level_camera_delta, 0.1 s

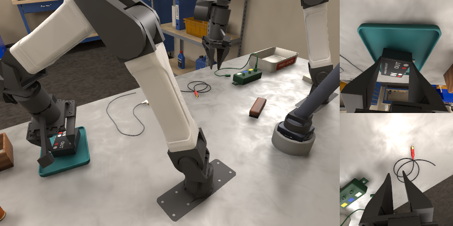R 156 324 788, -15 99 -5, -98 -15 -14, 26. L -309 400 454, -5 91 41, -99 2 -17, 59. Camera 437, -2 56 83, 100 4 0

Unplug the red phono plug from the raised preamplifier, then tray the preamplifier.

R500500500 L500500500500500500515
